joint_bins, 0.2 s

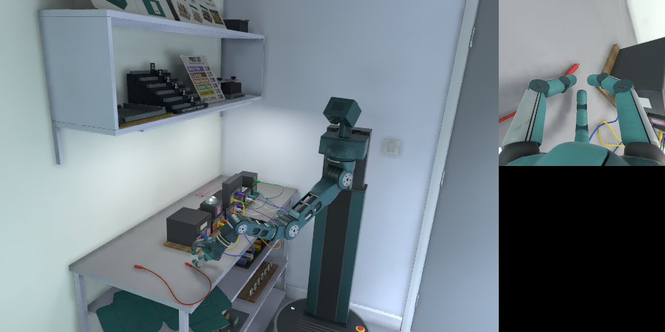R joints 31 53 62 -11 -74 114, 577 -444 882, -16 -76 -63, -91 -14 39, 21, tips 0 -19 153, 16 9 152, -16 9 152. Torso joints 520. Base. Camera 1675 231 1671, -88 -37 -30, -40 92 4

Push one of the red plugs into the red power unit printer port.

132 133 112 135 140 119 37 128 128 128 128 128 128 128 128 128 128 128 128 128
